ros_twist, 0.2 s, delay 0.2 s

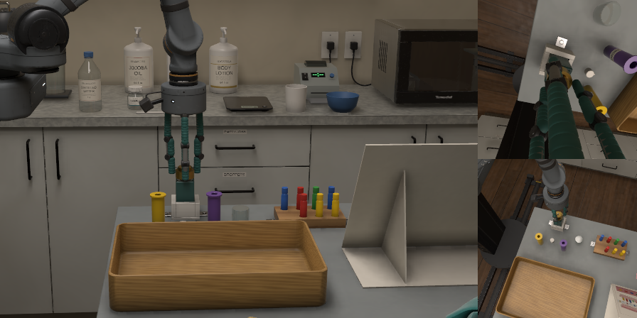R 479 19 110, 1 0 -100, 88 -48 0, 51. Camera 460 -1724 629, 8 96 -27, 100 -8 1

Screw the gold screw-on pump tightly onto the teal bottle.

twist: {linear: {x: 0.000, y: 0.000, z: 0.000}, angular: {x: -0.04, y: 0.02, z: 0.01}}
gripper: {position: 0.009}
